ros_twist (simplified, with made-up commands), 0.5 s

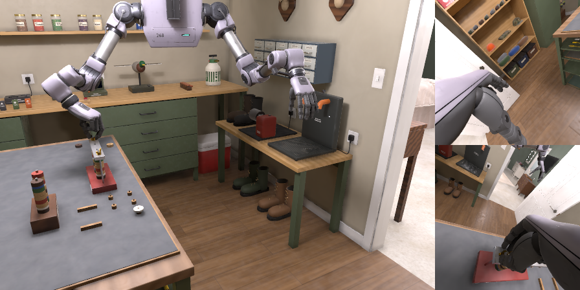R 462 -363 172, 0 0 -100, 16 99 0, 12, tips 15 32 124, 21 58 125, 5 59 125, -11 40 66, -27 37 59. L 593 425 254, 0 0 -100, -100 0 0, 96, tips 15 12 123, 26 -105 124, 5 -106 125, -16 -106 122, -40 -102 103. Base. Camera 1714 -135 584, -91 20 -36, 21 98 0

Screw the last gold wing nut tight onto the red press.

right_twist: {linear: {x: 0.006, y: 0.003, z: 0.000}, angular: {x: -0.01, y: 0.02, z: -1.94}}
right_gripper: {position: 0.007}
right_thumb: {thumb_x: 0.001, thumb_y: 0.009, thumb_z: -0.002}
right_index: {index_x: -0.001, index_y: -0.006, index_z: -0.001}
right_middle: {middle_x: 0.000, middle_y: 0.003, middle_z: -0.001}
right_ring: {ring_x: 0.000, ring_y: 0.000, ring_z: 0.000}
right_little: {little_x: 0.000, little_y: 0.000, little_z: 0.000}
left_twist: {linear: {x: 0.000, y: 0.000, z: 0.000}, angular: {x: 0.00, y: 0.00, z: 0.00}}
left_gripper: {position: 0.096}
left_thumb: {thumb_x: 0.000, thumb_y: 0.000, thumb_z: 0.000}
left_index: {index_x: 0.000, index_y: 0.000, index_z: 0.000}
left_middle: {middle_x: 0.000, middle_y: 0.000, middle_z: 0.000}
left_ring: {ring_x: 0.000, ring_y: 0.000, ring_z: 0.000}
left_little: {little_x: 0.000, little_y: 0.000, little_z: 0.000}
cmd_vel: {linear: {x: 0.000, y: 0.000}, angular: {z: 0.000}}
